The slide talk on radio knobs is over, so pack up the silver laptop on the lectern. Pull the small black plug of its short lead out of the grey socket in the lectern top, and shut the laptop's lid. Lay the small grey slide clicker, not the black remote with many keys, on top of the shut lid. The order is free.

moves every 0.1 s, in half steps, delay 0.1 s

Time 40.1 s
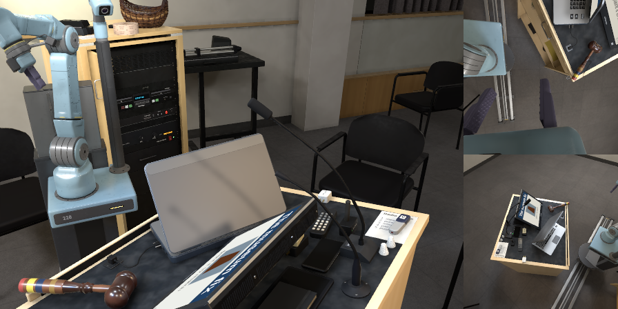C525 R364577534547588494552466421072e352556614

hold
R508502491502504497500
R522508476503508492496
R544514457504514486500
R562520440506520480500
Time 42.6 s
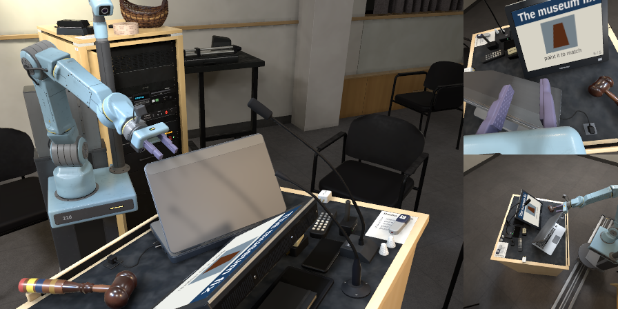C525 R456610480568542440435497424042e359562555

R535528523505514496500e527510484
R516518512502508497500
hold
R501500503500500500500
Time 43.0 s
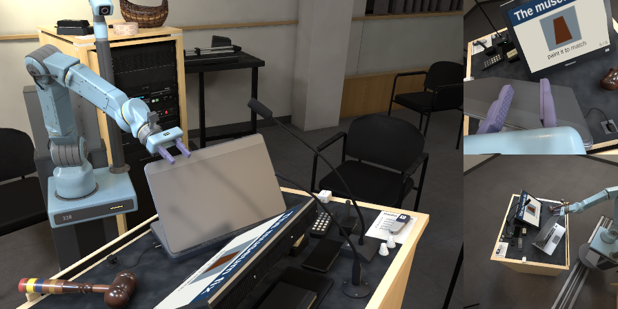C525 R464615483563542434427503432042e364564550

hold
hold
R493512515502500501500
R482526531502500504500
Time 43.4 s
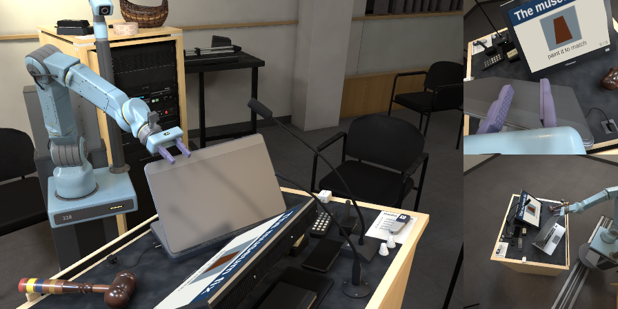C525 R464616483563542434427503432042e364564550

R472544551504500505500
R467558562506500506500
R468574569509500508500
R469582568508500510500
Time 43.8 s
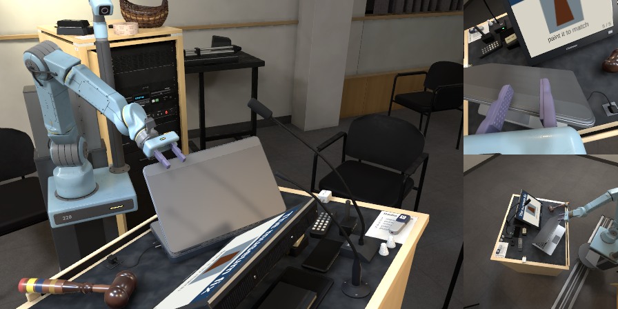C525 R459624493562545436427503432043e361562554

R472590563510500511500
R476596556511500512500
R480602549510498514500e520524454
R486604541510498514500e527534439
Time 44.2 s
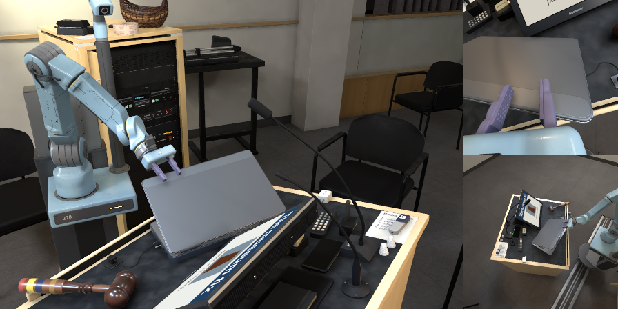C525 R453645509558555440426503432043e362563553

R491604530511500512500
R494596520510500511500
R498580511508498510500
R501562506506498509500
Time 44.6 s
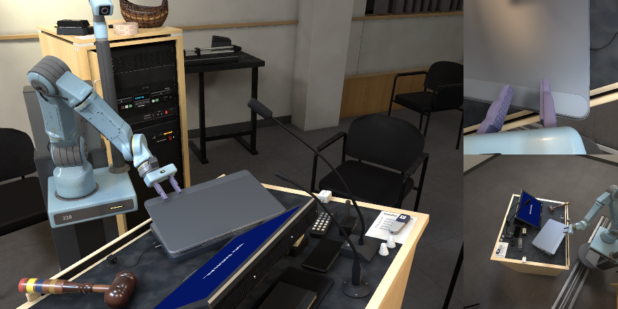C525 R451665514554563444426503433043e369571540

R501544503505500508500
R502534501504500505500
R500524500
R501520498
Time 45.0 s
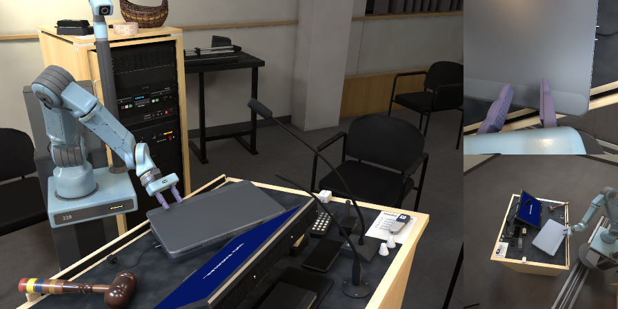C525 R452673515552566446426503433042e374577533

R500514500
R500512500502500504500
R500512500
R501512498
